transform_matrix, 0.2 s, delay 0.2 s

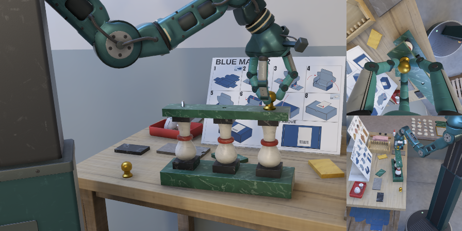R 96 -549 230, 4 -6 -100, 17 98 -5, 27, tips 0 -22 152, 19 11 152, -18 11 151. Base. Camera -714 -151 428, 95 -20 -25, -22 -97 -6
matrix: -0.985 0.167 0.044 0.096 0.165 0.985 -0.058 -0.549 -0.053 -0.049 -0.997 0.230; gripper: 0.027; thumb: 0.000 -0.022 0.152; index: 0.019 0.011 0.152; middle: -0.018 0.011 0.151
base: 0.000 0.000 0.000

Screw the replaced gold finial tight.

matrix: -0.570 0.822 -0.008 0.097 0.820 0.568 -0.070 -0.549 -0.053 -0.046 -0.998 0.229; gripper: 0.009; thumb: 0.000 0.001 0.139; index: -0.011 -0.006 0.131; middle: 0.012 -0.006 0.130
